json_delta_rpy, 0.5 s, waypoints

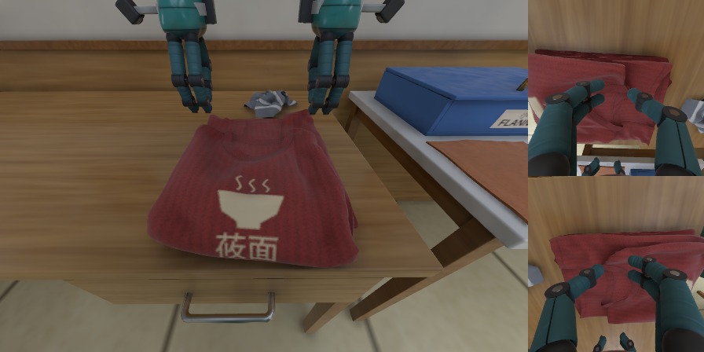R 511 -92 942, 0 0 -100, -100 -3 0, 33, tips 0 -26 145, 12 24 146, -12 24 147. L 522 108 940, 0 -1 -100, 100 0 0, 32, tips 0 25 145, 12 -24 146, -12 -24 147. Base. Head 0 42. Camera 192 0 1050, 74 0 -67, 0 -100 0

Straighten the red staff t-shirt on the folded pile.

{"right": {"position": {"x": 3.7, "y": 11.9, "z": -67.2}, "rotation": {"roll": -0.5, "pitch": 0.0, "yaw": 0.0}, "grip": 0.29, "thumb": {"thumb_x": 0.0, "thumb_y": -1.9, "thumb_z": 0.0}, "index": {"index_x": 0.0, "index_y": 2.0, "index_z": 0.0}, "middle": {"middle_x": 0.0, "middle_y": 2.6, "middle_z": 0.0}}, "left": {"position": {"x": 7.4, "y": -0.1, "z": -67.4}, "grip": 0.27, "thumb": {"thumb_x": 0.0, "thumb_y": 1.2, "thumb_z": 0.0}, "index": {"index_x": 0.0, "index_y": -1.3, "index_z": 0.0}, "middle": {"middle_x": 0.0, "middle_y": -1.4, "middle_z": 0.0}}, "base": {"forward": 0.0, "left": -0.1, "turn_left": 0.0}}
